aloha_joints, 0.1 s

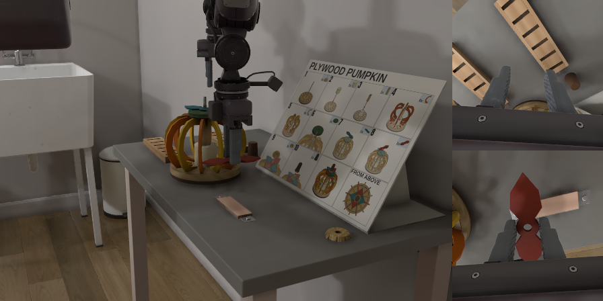R joints 96 43 -120 111 -64 -6 -15, 414 -184 860, 1 0 -100, -16 -99 0, 27. L joints 102 33 -116 75 -73 14 1, 575 229 943, 0 0 -100, 74 -67 0, 40. Torso joints 757. Base. Camera -16 -1044 1146, 42 87 -28, 90 -44 0
[1.774, 0.568, -2.027, 1.312, -1.274, 0.252, 0.010, 0.37, 1.673, 0.753, -2.095, 1.945, -1.111, -0.105, -0.256, 0.25, 0.757, 0.000, 0.000, 0.000]

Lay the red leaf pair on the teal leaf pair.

[1.774, 0.567, -2.028, 1.310, -1.274, 0.253, 0.008, 0.37, 1.764, 0.667, -2.022, 1.980, -1.207, -0.008, -0.249, 0.16, 0.756, 0.000, 0.000, 0.000]
